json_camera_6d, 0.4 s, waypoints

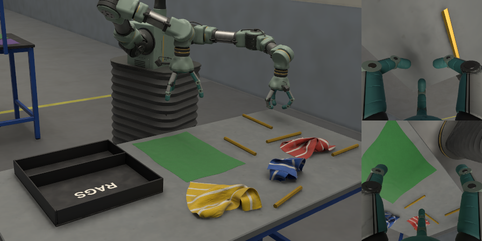R -1 -108 1662, -4 94 34, 59 -26 77, 142, tips 0 -82 147, 71 41 147, -71 41 147. L 438 -59 1944, -4 94 34, -81 17 -56, 48, tips 0 33 134, 28 -16 133, -28 -16 134. Base. Camera 655, 4 -94 -34
{"right": {"position": [-0.001, -0.108, 1.662], "rotation": [-0.807, -0.232, 0.542, 0.589, -0.257, 0.767], "gripper": 0.142, "thumb": [0.000, -0.082, 0.147], "index": [0.071, 0.041, 0.147], "middle": [-0.071, 0.041, 0.147]}, "left": {"position": [0.438, -0.059, 1.944], "rotation": [0.581, 0.302, -0.756, -0.813, 0.165, -0.559], "gripper": 0.048, "thumb": [0.000, 0.033, 0.134], "index": [0.028, -0.016, 0.133], "middle": [-0.028, -0.016, 0.134]}, "base": [0.000, 0.000, 0.000]}

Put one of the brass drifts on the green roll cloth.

{"right": {"position": [-0.001, -0.108, 1.661], "rotation": [-0.807, -0.232, 0.542, 0.589, -0.256, 0.767], "gripper": 0.142, "thumb": [0.000, -0.082, 0.147], "index": [0.071, 0.041, 0.147], "middle": [-0.071, 0.041, 0.147]}, "left": {"position": [0.366, -0.042, 1.922], "rotation": [0.552, 0.304, -0.776, -0.833, 0.157, -0.531], "gripper": 0.048, "thumb": [0.000, 0.032, 0.133], "index": [0.028, -0.016, 0.133], "middle": [-0.028, -0.016, 0.134]}, "base": [0.000, 0.000, 0.000]}
